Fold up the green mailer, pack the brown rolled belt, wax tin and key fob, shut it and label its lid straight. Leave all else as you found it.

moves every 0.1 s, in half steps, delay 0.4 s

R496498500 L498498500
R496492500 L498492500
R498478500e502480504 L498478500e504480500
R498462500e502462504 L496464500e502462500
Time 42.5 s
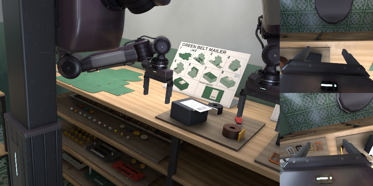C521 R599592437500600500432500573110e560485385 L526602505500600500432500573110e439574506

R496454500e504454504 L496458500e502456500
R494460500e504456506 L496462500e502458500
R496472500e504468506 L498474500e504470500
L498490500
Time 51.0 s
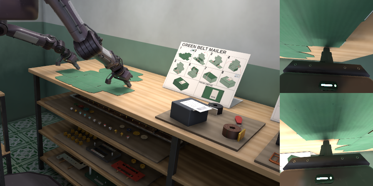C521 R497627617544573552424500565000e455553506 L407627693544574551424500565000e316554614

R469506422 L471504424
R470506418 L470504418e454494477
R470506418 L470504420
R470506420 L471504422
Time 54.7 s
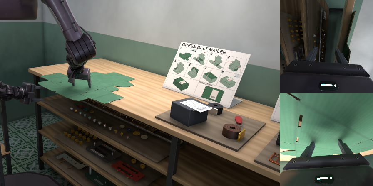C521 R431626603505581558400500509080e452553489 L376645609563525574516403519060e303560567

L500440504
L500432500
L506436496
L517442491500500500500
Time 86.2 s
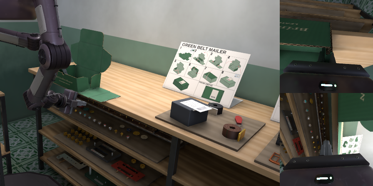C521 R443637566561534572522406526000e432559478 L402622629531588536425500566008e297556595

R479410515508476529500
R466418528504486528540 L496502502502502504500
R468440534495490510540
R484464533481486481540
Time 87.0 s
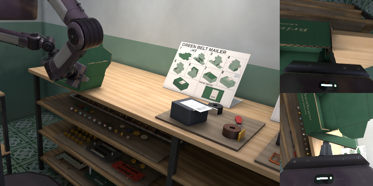C521 R442607574530545584536413533000e460537465 L402622629532588535425502566009e297557593

R495486520466476464500e510506527
R492488522464478465500
R490490527462476467500
R488494533460476469500
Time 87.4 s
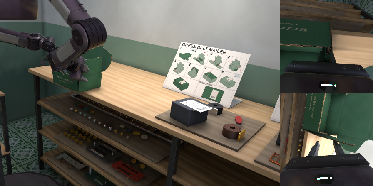C521 R442604579532554578502417556054e462537469 L402622629532588535425501566008e297556594

R488504535460476473500
R488516533458476477500
R494530528455474481500
R496544522455472485500
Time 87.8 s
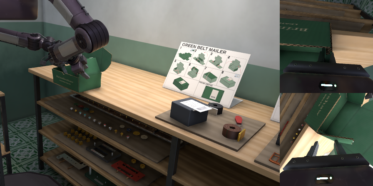C521 R441602584535566567471440574054e464540476 L402622630531588536424501565008e297556594

R505552516459468485500
R509558515463466487500
R518564507468468492500
R526560500476472494460
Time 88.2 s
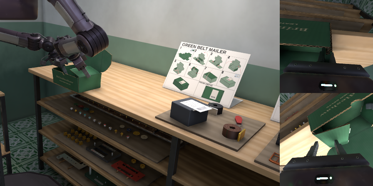C521 R439606592535579550448472581055e462545487 L402622630531588536424500565008e297556595

R524542494486482497460
R510518495496494500460
hold
R500498498500500498460
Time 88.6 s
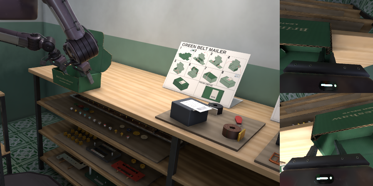C521 R442618595532587537428497569055e454552490 L402622630531588536424500565008e297556595

R502496498500500498467
hold
hold
hold
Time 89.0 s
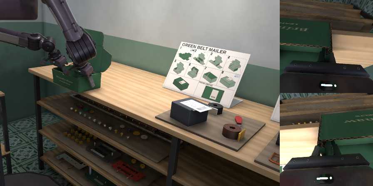C521 R444622594530588536424499565026e452554489 L402622629531588535425500566008e297556595

hold
R509490509 L510492505
R521482517 L521484514
R532482524 L533482522
R538486529 L538488525
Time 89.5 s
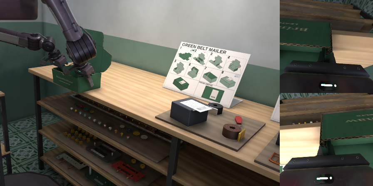C521 R445622594531588535424500565009e452554489 L402622630531588535425500566008e297556595

R536488527 L535490522
R525490520e499502518 L525492516
R511492509e503500510 L512494507
R502496502e502500506
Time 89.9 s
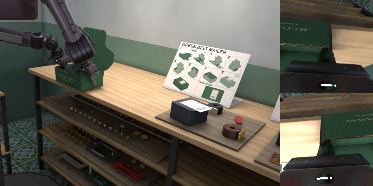C521 R449620597531588535424500565009e450555490 L406620633531588535425500566008e301558594

Re500500502 L498498496
hold
R500498500500500500500
B500495500
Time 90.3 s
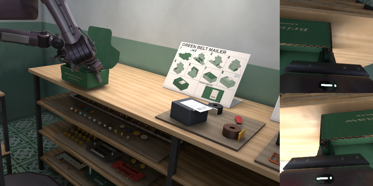C521 R455618601531588535424500565009e449556493 L412618637531588535424500566008e308560595

B500488500
B501478500
B501470500
B501462500
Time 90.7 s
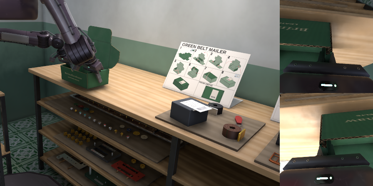C521 R455618601531588535424500565009e449556493 L412618637531588535424500565008e308560595

B501455500
B502449500
B502445500
B501441500
